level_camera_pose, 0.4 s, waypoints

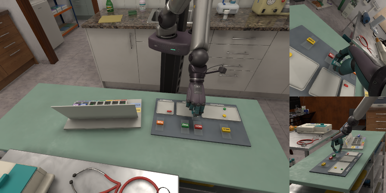R 213 533 448, 0 100 0, -12 0 -99, 14, tips 15 32 125, 24 61 126, 6 61 125, -10 41 57, -22 41 52. Base. Camera 1414, -3 69 72, 100 4 0
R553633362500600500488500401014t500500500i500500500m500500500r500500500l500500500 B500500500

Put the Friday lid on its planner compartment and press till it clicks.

R516633377500600500492500400000t501508498i499496499m500495499r500499501
